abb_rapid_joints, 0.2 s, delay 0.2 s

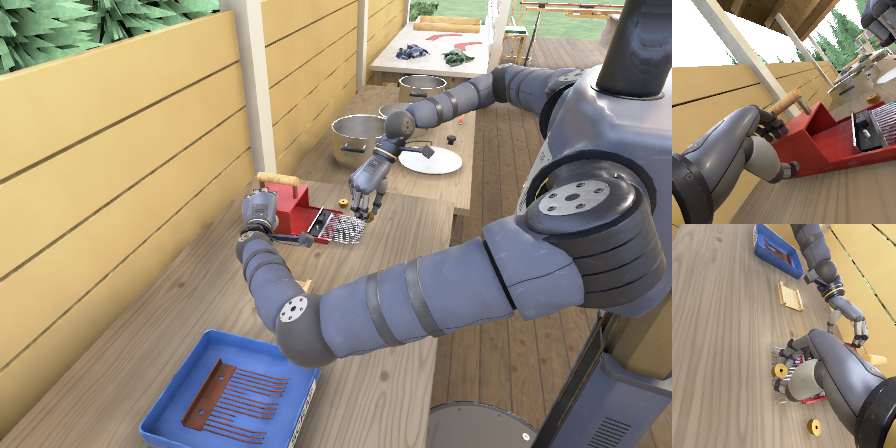R joints 68 65 -87 116 89 -43 -23, 443 -179 63, 1 2 -100, 37 93 2, 18, tips 15 29 124, 24 63 125, 6 63 125, -9 41 58, -21 41 53. L joints 57 19 -78 62 -8 19 67, 656 -69 67, 35 -63 -69, -33 61 -72, 48, tips 15 -15 124, 21 -78 126, 4 -78 125, -13 -79 122, -28 -81 110. Torso joints 737. Base. Camera 157 630 628, 35 -74 -57, -91 -42 0
T_ROB_R: MoveAbsJ [67.9,64.6,-86.7,115.7,88.5,-43.0,-23.2], vmax, fine, tool0;
T_ROB_R: g_MoveTo 18.4;
T_ROB_R: Set_thumb [14.9,29.4,123.9];
T_ROB_R: Set_index [23.6,62.8,125.3];
T_ROB_R: Set_middle [6.4,62.8,124.7];
T_ROB_R: Set_ring [-9.5,40.7,57.9];
T_ROB_R: Set_little [-21.3,40.6,52.6];
T_ROB_L: MoveAbsJ [57.4,19.3,-78.4,62.3,-7.9,19.1,66.7], vmax, fine, tool0;
T_ROB_L: g_MoveTo 48.1;
T_ROB_L: Set_thumb [15.1,-15.2,124.4];
T_ROB_L: Set_index [20.5,-78.2,125.5];
T_ROB_L: Set_middle [3.8,-78.4,125.1];
T_ROB_L: Set_ring [-12.8,-78.9,121.7];
T_ROB_L: Set_little [-27.8,-80.7,109.7];
Set_torso [736.7];
Set_base [0.0,0.0,0.0];

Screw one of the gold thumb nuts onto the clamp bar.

T_ROB_R: MoveAbsJ [70.0,48.4,-81.2,85.1,113.4,-66.2,-69.6], vmax, fine, tool0;
T_ROB_R: g_MoveTo 3.6;
T_ROB_R: Set_thumb [15.9,40.3,121.0];
T_ROB_R: Set_index [22.8,57.5,124.2];
T_ROB_R: Set_middle [6.2,58.6,123.1];
T_ROB_R: Set_ring [-10.5,41.7,55.9];
T_ROB_R: Set_little [-21.3,41.6,50.6];
T_ROB_L: MoveAbsJ [57.9,18.4,-80.4,60.2,-8.1,19.2,68.0], vmax, fine, tool0;
T_ROB_L: g_MoveTo 33.2;
T_ROB_L: Set_thumb [15.2,-14.9,124.3];
T_ROB_L: Set_index [21.5,-77.2,124.5];
T_ROB_L: Set_middle [4.5,-60.4,121.2];
T_ROB_L: Set_ring [-12.9,-79.0,121.7];
T_ROB_L: Set_little [-27.7,-80.9,109.7];
Set_base [-0.2,0.0,0.0];
